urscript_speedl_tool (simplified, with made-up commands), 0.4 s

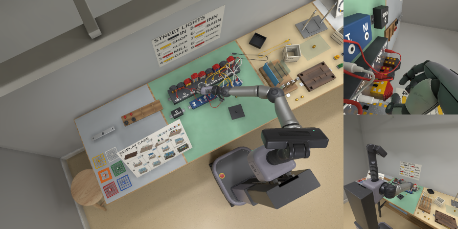R 44 1580 626, -44 62 65, -90 -25 -36, 11, tips 14 23 90, 14 56 91, 6 36 63, -8 34 56. Base. Camera 1687, -9 96 27, 100 9 0

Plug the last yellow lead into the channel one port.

speedl(in_tool([-0.010, 0.010, -0.074, 0.01, 0.18, 0.01]), a=5)
rq_move(219)
set_thumb([0.000, 0.000, 0.000])
set_index([0.000, 0.000, 0.000])
set_middle([0.000, 0.000, 0.000])
set_ring([0.000, 0.000, 0.000])
set_base([0.000, 0.000, 0.000])
